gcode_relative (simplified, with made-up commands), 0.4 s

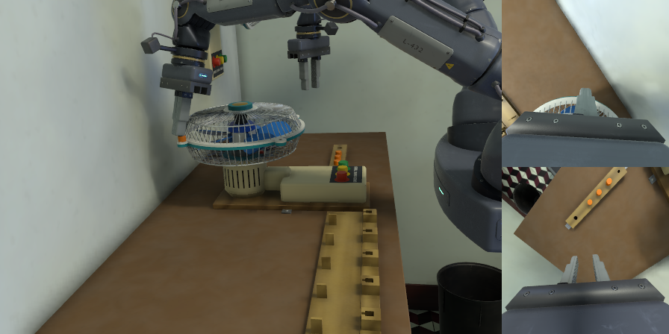R 461 -330 182, 0 0 -100, 63 78 0, 28. L 666 118 181, 18 23 -96, 78 -63 0, 0. Base. Camera 311 1009 407, 23 -92 -31, -97 -21 -8

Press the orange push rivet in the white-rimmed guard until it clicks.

T1 G91 G1 X1.3 Y0.2 Z-0.6
T2 G91 G1 X1.1 Y-1.3 Z19.0 A-0.2 B-0.5 C0.1 S0.1
